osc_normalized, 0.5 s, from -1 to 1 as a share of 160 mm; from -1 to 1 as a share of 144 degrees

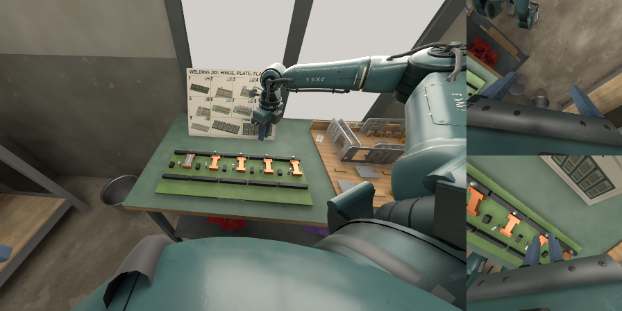R 473 -334 121, 1 0 -100, 35 -94 0, 17. L 309 331 210, 0 0 -100, -4 100 0, 110. Base. Head -25 46. Camera 102 -34 490, 63 -30 -72, -43 -90 0

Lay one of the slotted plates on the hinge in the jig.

[-0.236, -0.737, 0.059, -0.002, 0.000, -0.114, 0.69, 0.000, 0.000, 0.000, 0.000, 0.000, 0.000, -1.00, 0.000, 0.000, 0.000, 0.000, 0.000]
